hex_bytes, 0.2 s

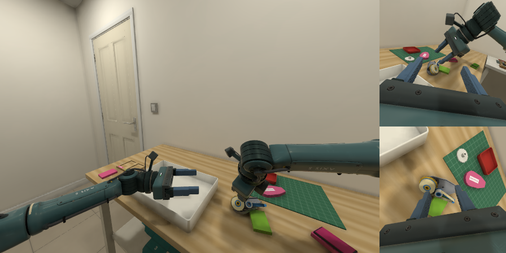R 194 298 381, 21 83 52, 73 -48 48, 53. L 14 254 373, 100 -1 3, 3 -1 -100, 85. Base. Camera 389, 0 19 98, 100 0 0

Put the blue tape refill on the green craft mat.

7F46AF78C71B8449B284B8008008008008008003A3800800800
